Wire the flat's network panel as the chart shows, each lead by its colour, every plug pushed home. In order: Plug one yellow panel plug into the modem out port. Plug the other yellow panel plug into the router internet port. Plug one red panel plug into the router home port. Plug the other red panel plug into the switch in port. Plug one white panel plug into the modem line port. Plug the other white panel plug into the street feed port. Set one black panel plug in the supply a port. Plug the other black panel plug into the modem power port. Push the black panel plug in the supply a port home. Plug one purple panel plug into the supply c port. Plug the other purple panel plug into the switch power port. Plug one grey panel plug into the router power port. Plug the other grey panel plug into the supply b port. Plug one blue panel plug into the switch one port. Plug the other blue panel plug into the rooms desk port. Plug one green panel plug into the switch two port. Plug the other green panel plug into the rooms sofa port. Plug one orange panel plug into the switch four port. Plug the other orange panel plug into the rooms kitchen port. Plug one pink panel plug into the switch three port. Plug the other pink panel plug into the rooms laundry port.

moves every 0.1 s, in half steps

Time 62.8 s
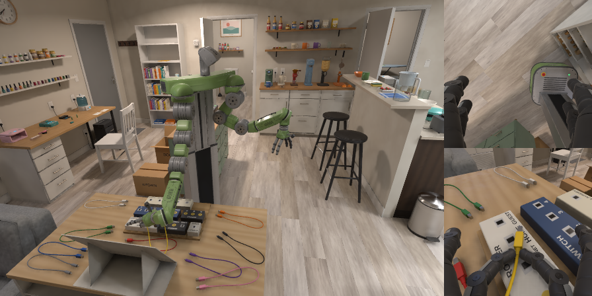C525 R379730518433550554563500578126t518418643i518582643m482508647r482489647e430666554 L595687640500600500421500438126t518574647i518426647m482426647r482574647e526652663

Rm500491497
Rr499506498
Rr499506498
Rr499506498
Rm501492497r499506498
Rm501492497r499505498
Rm501492497r499505498
Rm501492497r499505499
R500502503500500500500m500487492r500511496
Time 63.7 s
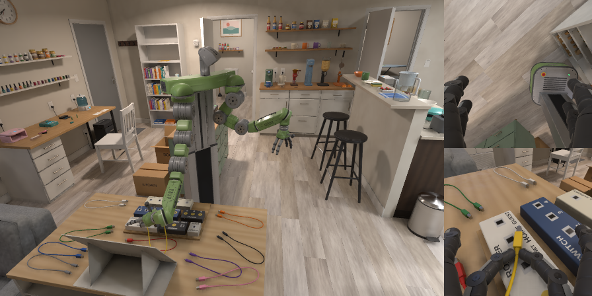C525 R379730519433550554563500578126t518417643i518582643m482507647r482489647e430666554 L595687640500600500421500438126t518574647i518426647m482426647r482574647e526652663

Rm500486491r500520489
hold
Rr500518490
Rm500485492
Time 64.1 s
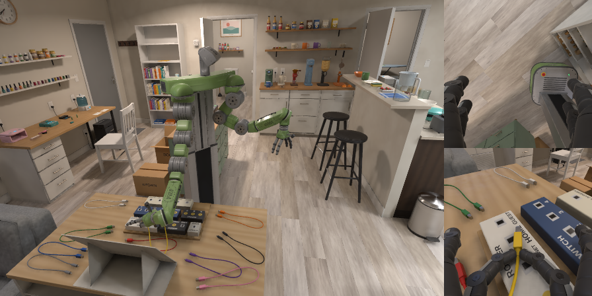C525 R379730519433550554563501578126t518417643i518582643m482508645r482491646e430666554 L594687640500600500421500438126t518574647i518426647m482426647r482574647e526652663

hold
hold
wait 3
R501488504496502498500
R499474506489506495500
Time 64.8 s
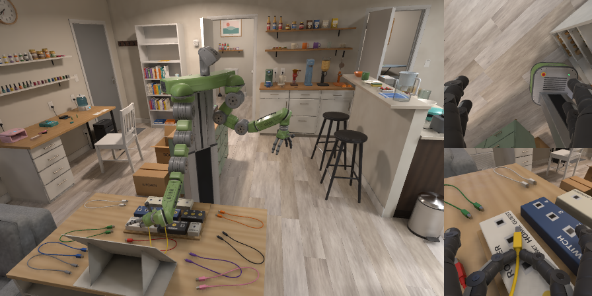C525 R379729519433551554563501577126t518417643i518582643m482508645r482490646e430666555 L595687640500600500421500438126t518574647i518426647m482426647r482574647e526652663

R499464508479512491500
R498460511468518486500
R496458515458522483500
R496458515454526481500
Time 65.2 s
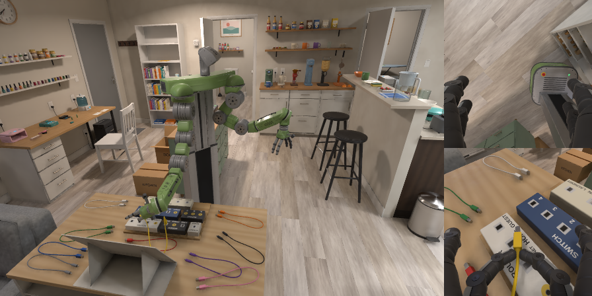C525 R379722520444568548572510569126t518417643i518582643m482508645r482490646e428668565 L594687640500600500421500438126t518574647i518426647m482426647r482574647e526652663

R499462516452528481500
R500466514450530479500
R502470516450528479500
R503472515450528482500
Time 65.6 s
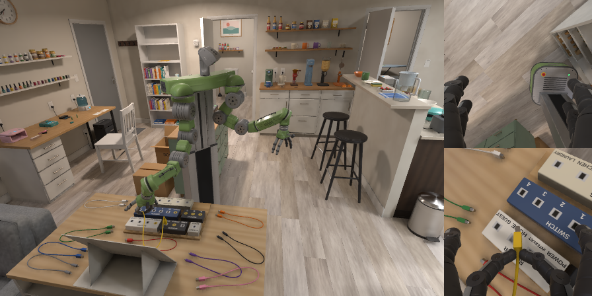C525 R379716522464589529586519548126t518417643i518582643m482508645r482490646e427668577 L594687640500600500421500438126t518574647i518426647m482426647r482574647e526652663

R505474514450528482500
R505476511449528480500
R507478510449528480500
R509480509450528482500
